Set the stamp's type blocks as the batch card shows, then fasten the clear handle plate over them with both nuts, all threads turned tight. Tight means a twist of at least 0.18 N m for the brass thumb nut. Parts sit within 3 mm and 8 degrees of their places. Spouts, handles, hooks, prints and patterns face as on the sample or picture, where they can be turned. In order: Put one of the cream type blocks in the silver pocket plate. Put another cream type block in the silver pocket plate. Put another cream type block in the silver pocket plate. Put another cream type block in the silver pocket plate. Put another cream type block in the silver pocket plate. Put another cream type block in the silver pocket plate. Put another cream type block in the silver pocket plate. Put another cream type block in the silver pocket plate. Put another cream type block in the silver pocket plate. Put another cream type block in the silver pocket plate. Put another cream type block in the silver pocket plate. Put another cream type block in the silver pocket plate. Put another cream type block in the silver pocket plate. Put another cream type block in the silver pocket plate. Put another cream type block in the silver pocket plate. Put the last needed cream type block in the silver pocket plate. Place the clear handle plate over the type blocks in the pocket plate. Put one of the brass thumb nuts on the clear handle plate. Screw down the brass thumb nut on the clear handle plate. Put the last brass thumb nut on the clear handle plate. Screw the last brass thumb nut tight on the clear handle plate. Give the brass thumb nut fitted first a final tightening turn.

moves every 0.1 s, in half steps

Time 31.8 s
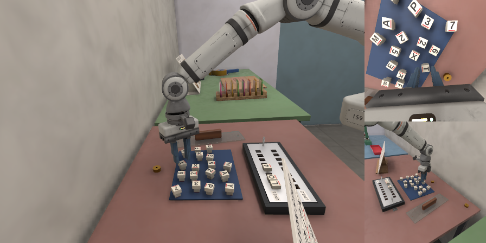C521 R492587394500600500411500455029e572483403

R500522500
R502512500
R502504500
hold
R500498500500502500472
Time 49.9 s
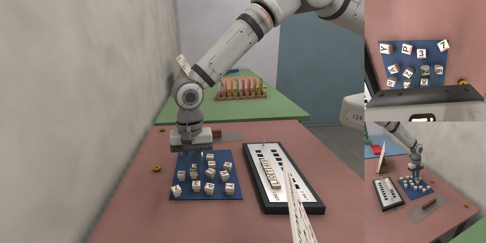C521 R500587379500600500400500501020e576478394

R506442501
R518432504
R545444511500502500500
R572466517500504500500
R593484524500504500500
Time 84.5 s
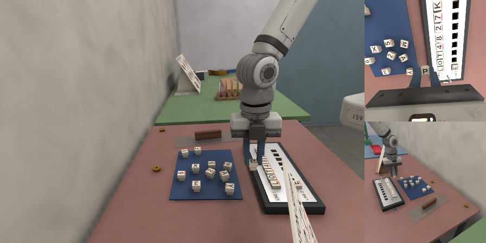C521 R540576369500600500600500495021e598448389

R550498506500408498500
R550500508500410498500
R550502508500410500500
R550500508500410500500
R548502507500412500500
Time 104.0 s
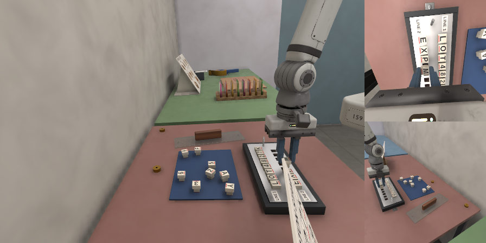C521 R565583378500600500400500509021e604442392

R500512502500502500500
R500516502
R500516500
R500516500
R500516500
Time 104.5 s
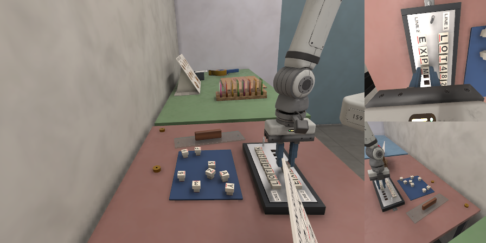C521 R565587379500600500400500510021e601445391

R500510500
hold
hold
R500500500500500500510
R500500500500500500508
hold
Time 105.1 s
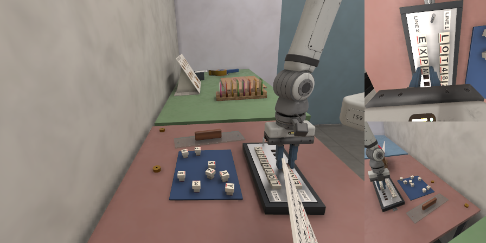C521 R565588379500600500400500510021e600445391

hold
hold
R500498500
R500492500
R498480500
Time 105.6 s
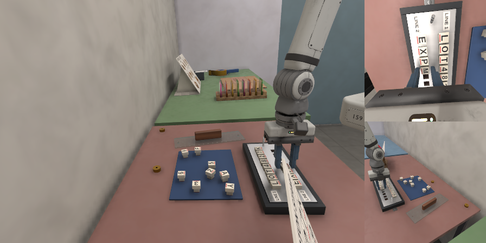C521 R564587379500600500400500510029e601445391

R494468501
R473462500500494500500
R447460498500488500500
R418472497500484500500
R398486496500480500500
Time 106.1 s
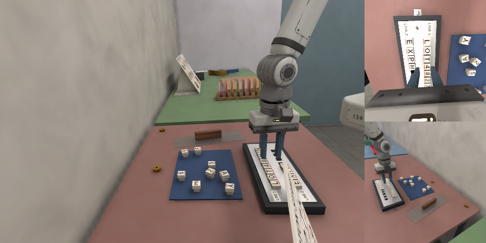C521 R551579378500600500400500500029e602443393

R388498496500478500500
R388502496500478500500
R398508496500480500500
R415514496500484502500
R441522496500488502500
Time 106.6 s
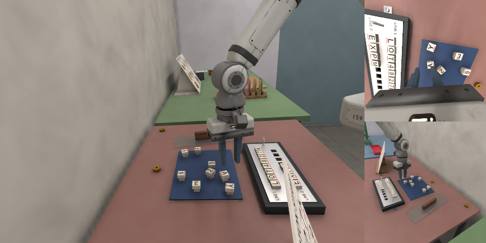C521 R524581377501600500402500483029e589456393

R467526498
R488520499
R498510500
hold
hold
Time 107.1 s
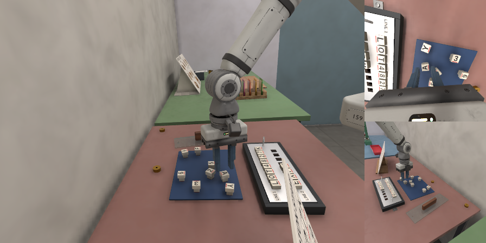C521 R522584377500600500402500481029e586461393

hold
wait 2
R500512502500498500500
R500524502
R500528500
R500522500
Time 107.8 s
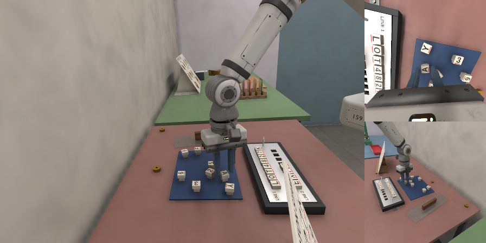C521 R522588377500600500402500480029e584463392

R500512500
hold
hold
R502500500500500500472
hold
hold
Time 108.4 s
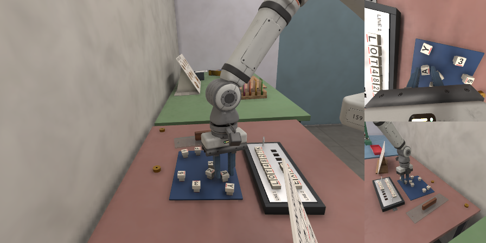C521 R522590377500600500402500480028e583464392

hold
hold
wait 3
R500496500
R500490500
R500476500
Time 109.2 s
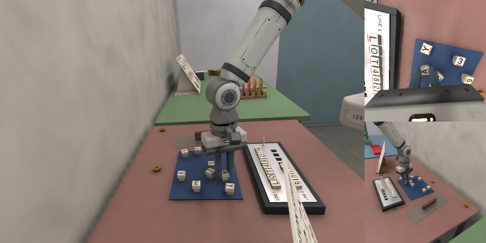C521 R522590377500600500402500480020e584464392

R502460500500496500500
R510444502500482500500
R520438503500462500500
R534450506500440500500
R541466508500422500500
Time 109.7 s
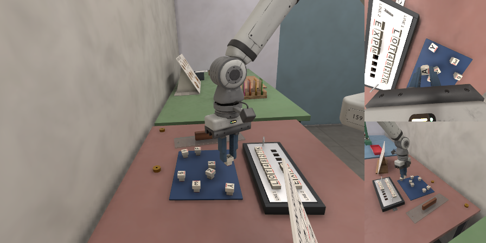C521 R526576378500600500411500455020e591454394

R545480509500412500500
R548490507502410500500
R550496508502408499500
R549498510500408498500
R549500510500408500500
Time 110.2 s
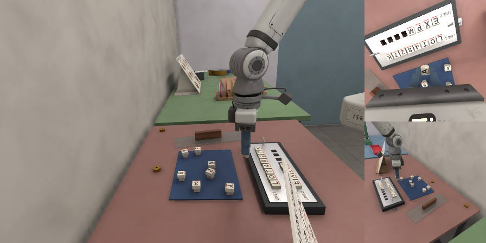C521 R539574380500600500474500403020e598446395

R549500510500408500500
R549498510500408498500
R547500509500410498500
R547500509500410500500
R550500508500408500500
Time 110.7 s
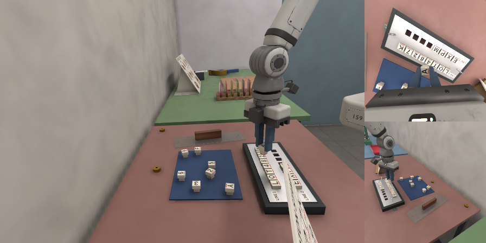C521 R552574382500600500555500417020e605441396

R549504510500408500500
R547510509500410500500
R543518508500418500500
R537526507500430500500
R524534504500454500500
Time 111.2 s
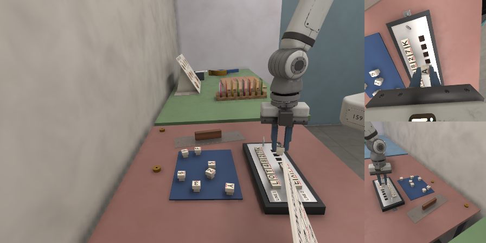C521 R564577385500600500598500479020e608438397

R512536503500476500500
R504526501502490500500
R502514500
R502504499500500500500
hold
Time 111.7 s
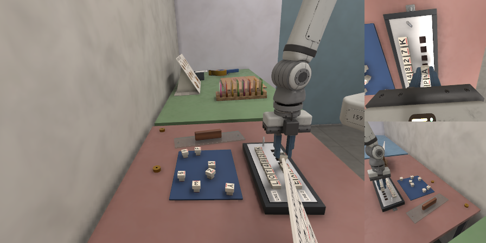C521 R565583385500600500600500491020e604441395

hold
R500500500
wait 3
R500506500
R500512502
R500516502
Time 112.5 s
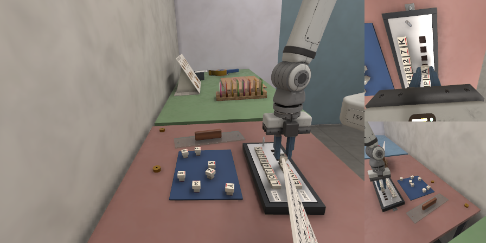C521 R565585385500600500600500491020e603442395

R500516500
R500518500
R500516500
R500510500
hold
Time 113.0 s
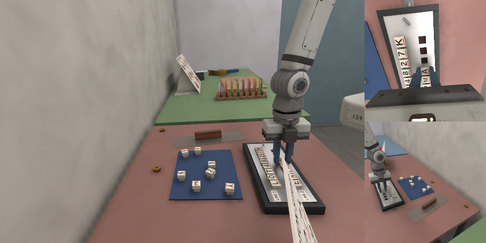C521 R565589385500600500600500490021e600445394

hold
R500500500500500500510
R500500500500500500508
hold
hold
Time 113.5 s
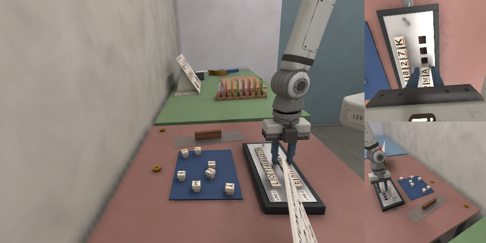C521 R565589385500600500600500490030e600445394

hold
R500496500
R500486500
R499470498
R484460490500502500500
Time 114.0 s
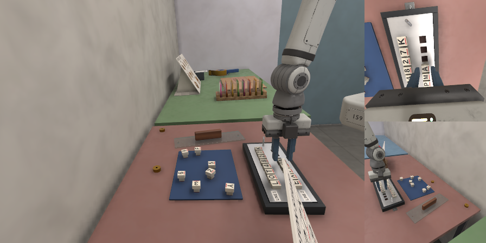C521 R565584384500600500600500490028e602443395

R458456478500504500500
R430466465500508500500
R406482453500512500500
R396494446500514500500
R392500445500514500500
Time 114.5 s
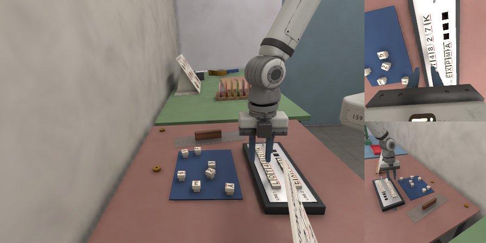C521 R542578373500600500598500481028e599446391

R398504447500512500500
R407510451500512502500
R427518462498510501500
R454526477
R478524491500502502500
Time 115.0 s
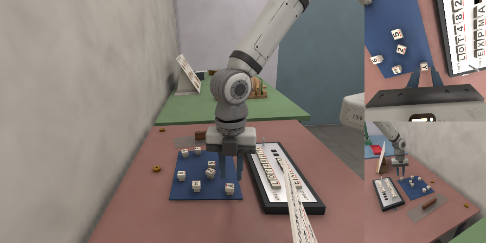C521 R523583363500600500596500473028e588461386

R493516496
hold
R500502500500500500500
hold
hold
R502498500
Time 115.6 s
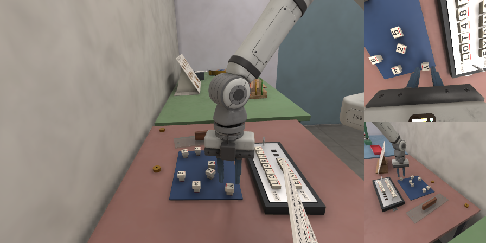C521 R523584363500600500596500473028e587463385

hold
hold
hold
R502510500
R502522500
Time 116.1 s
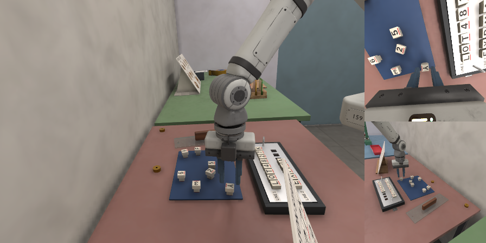C521 R523586363500600500596500473028e586463385

R502526500
R500522500
R500512500
R500504500
hold
R502500500500500500472
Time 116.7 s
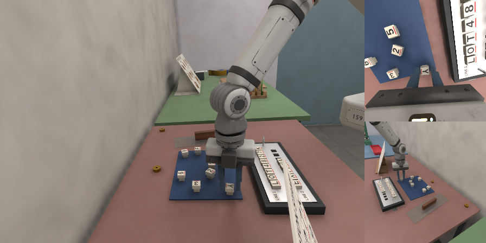C521 R523590363500600500596500473028e585466384

hold
hold
hold
hold
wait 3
R500496500
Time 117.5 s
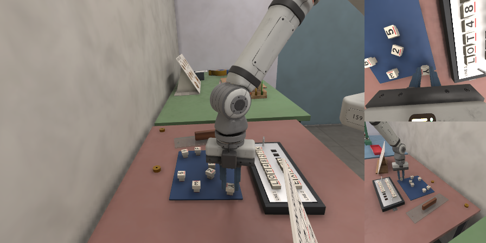C521 R523590363500600500596500473021e585466384

R500492500
R500478500
R502464500500502500500
R507448506500514500500
R514442510500530500500
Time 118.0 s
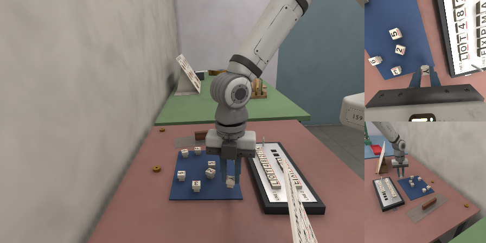C521 R524583363500600500595500469021e588461385

R525448516500550500500
R536464523500570500500
R541480528500582500500
R544490529499586498500
R544496529499586498500
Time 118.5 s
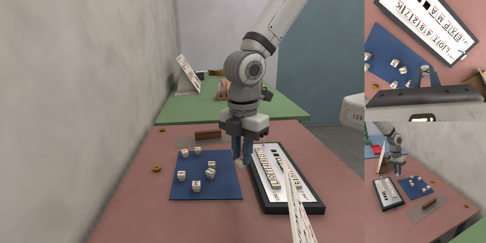C521 R533574369500600500557500418021e595450390

R544498529500588500500
R544500529500588500500
R544498529500588500500
R542500529500586498500
R542498529500586500500
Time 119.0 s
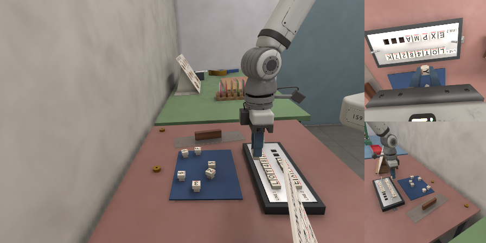C521 R545574377500600500480500402021e601444394

R544500529500588500500
R544498529500588500500
R542500529500588498500
R542502529500588498500
R542504529500586500500
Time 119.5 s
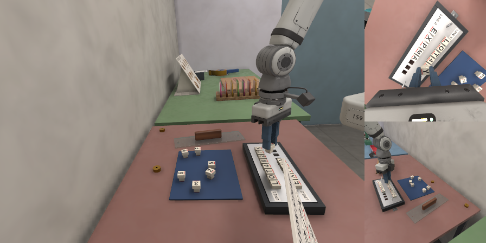C521 R556574385500600500415500448021e606439397

R543508527500584500500
R540520524500574500500
R532530520500562500500
R520536513500540500500
R509534506500520500500
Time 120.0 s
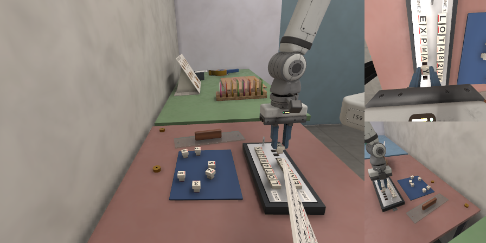C521 R565580391500600500400500506021e606439400

R503524503
R500512500
hold
hold
hold
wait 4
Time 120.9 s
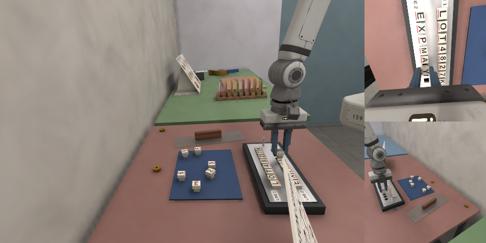C521 R566584391500600500400500509021e603441399

R500504500500502500500
R500510500
R500514500
R500516500
R500516500
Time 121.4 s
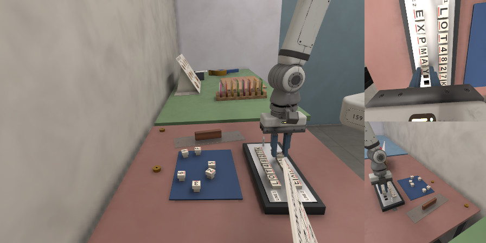C521 R566587391500600500400500510021e601443399

R500516500
R500510500
hold
hold
R500502500500500500510
R500502500500500500508
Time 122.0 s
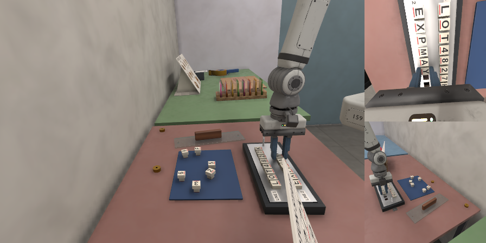C521 R565588391500600500400500510021e600444398

hold
hold
R500496500
R502494500
R500486502
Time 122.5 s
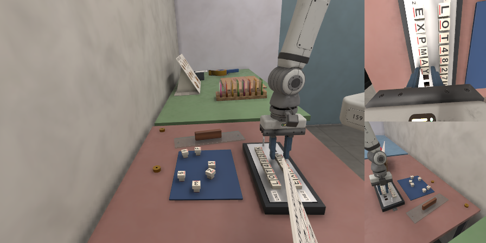C521 R566588391500600500400500510029e600444398

R498474501500498500500
R488464497500484500500
R475462494500464500500
R457468492500444500500
R447480491500428500500
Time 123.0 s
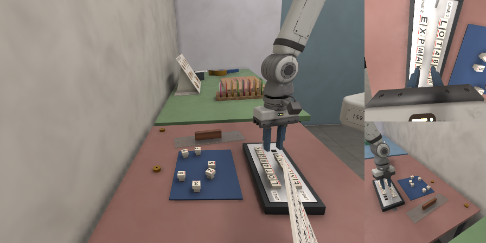C521 R559579390500600500402500478029e604440399

R441490488500418500500
R437496487500412500500
R435498487500410500500
R435500489500412500500
R435500489500412500500
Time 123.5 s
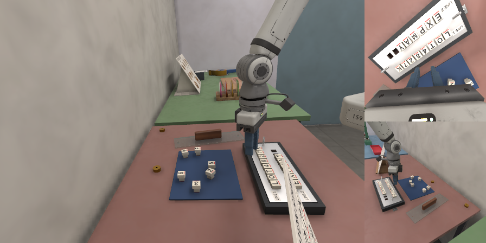C521 R542578386501600500448500414029e598446398

R435500489500410502500
R437500489500410502500
R437500487500412500500
R437502487502412500500
R437504487500412502500
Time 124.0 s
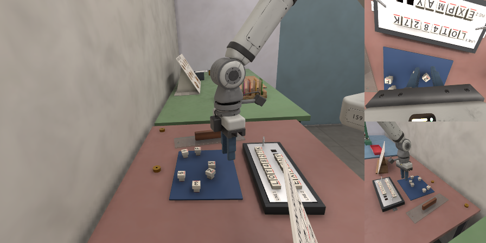C521 R524579383500600500528500404029e590455396

R441506488500416502500
R445510491500424500500
R457518492500440500500
R472524495500462500500
R486520499500480502500
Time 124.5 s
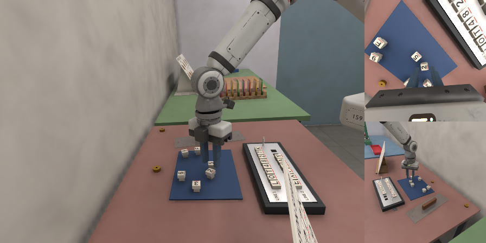C521 R513583381501600500574499433029e583465395

R496512499500492502500
R500504500
hold
R500500500
R500500500
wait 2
R500512500
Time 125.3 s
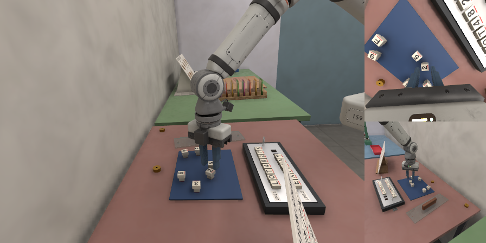C521 R513584381500600500575500434029e582466395

R498524500
R498528500
R500524500
hold
R500504500
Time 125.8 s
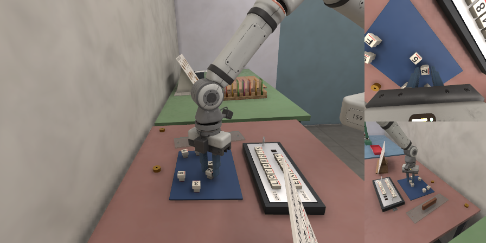C521 R512590381500600500575500434029e580470395

hold
R502500500500500500472
hold
hold
hold
hold
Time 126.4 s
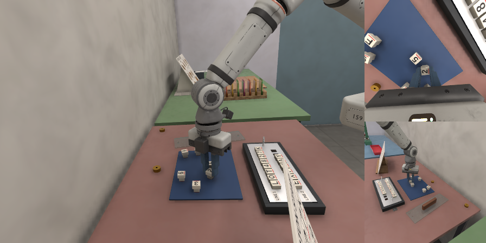C521 R512590381500600500575500434021e580469395

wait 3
R500496500
R500492500
R500482500
R502468500
R507452504500498500500
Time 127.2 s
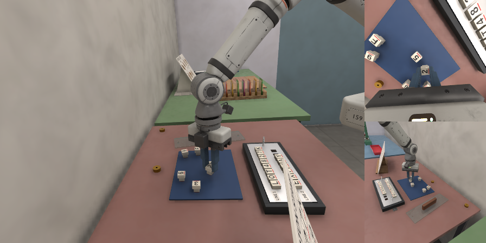C521 R513585381500600500575500434021e581467395

R521444507500492500500
R548454516500484500500
R574472524500476498500
R596488529500468498500
R606496531500464500500
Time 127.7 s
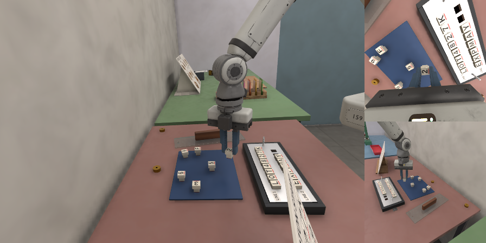C521 R530577386500600500587500451021e591453398

R611498535500464500500
R613498535500464498500
R609498534500464498500
R602500530500466498500
R586510527500470500500
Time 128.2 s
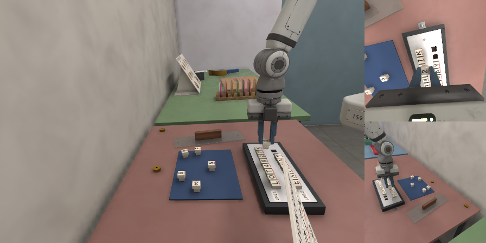C521 R559577395500600500598500482021e605440402

R567520522500478500500
R540528512502486499500
R516528504
R504522501
R500510500
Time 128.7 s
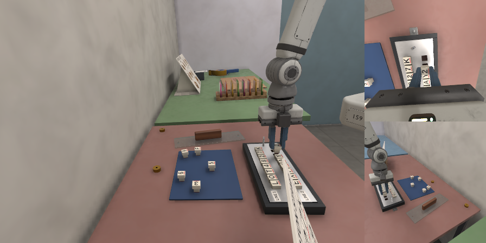C521 R566583398501600501600500491021e604440403

R500502500
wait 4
R500500500
hold
hold
R500506500
